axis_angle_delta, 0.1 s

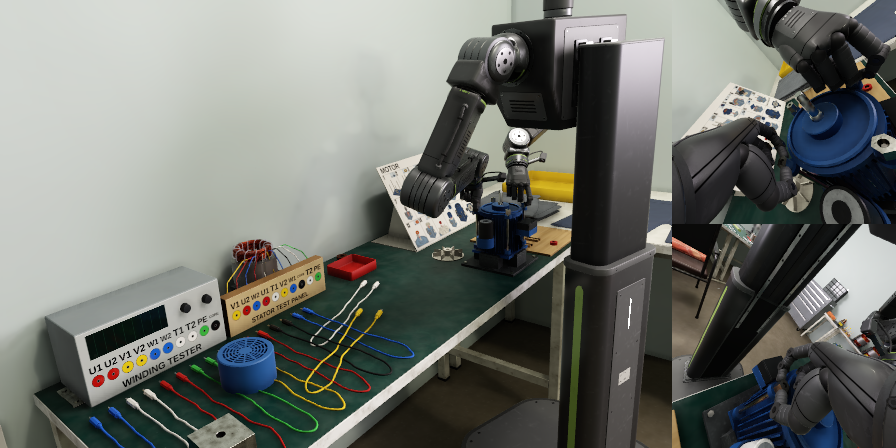R 219 -103 168, -7 7 -100, -69 72 10, 2, tips 14 28 90, 22 48 92, 5 36 58, -8 33 51, -17 34 47. L 292 10 167, 8 -7 -99, -69 72 -10, 2, tips 13 -28 90, 18 -48 91, 5 -36 58, -8 -34 52, -17 -33 47. Base. Camera -779 1151 627, 81 -50 -29, -55 -83 -8

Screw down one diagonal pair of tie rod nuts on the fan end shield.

right position: 0.1 -0.1 0.0; rotation: 0.01 0.01 -1.00 32.3; gripper: 0.0; thumb: 0.2 1.1 -0.5; index: -0.5 -1.0 -0.7; middle: 0.0 0.0 -0.1; ring: 0.0 0.0 -0.2; little: 0.0 0.0 -0.1
left position: 0.0 0.0 0.1; rotation: -0.01 0.02 -1.00 32.1; gripper: 0.0; thumb: 0.3 -1.1 -0.5; index: -0.1 1.1 -0.7; middle: 0.0 0.0 -0.2; ring: 0.0 0.0 -0.2; little: 0.0 0.0 -0.1
base: 0.0 0.0 0.0
